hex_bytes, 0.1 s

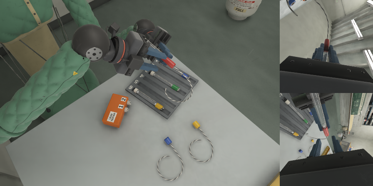R 34 494 396, 79 59 18, 51 -79 33, 36. L 63 531 438, 32 -28 -90, 58 -69 42, 17. Camera 746, -3 86 51, 100 4 0

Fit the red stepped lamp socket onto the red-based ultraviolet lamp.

8267A970F8007FF801AC780A7EE80484E802883FFE
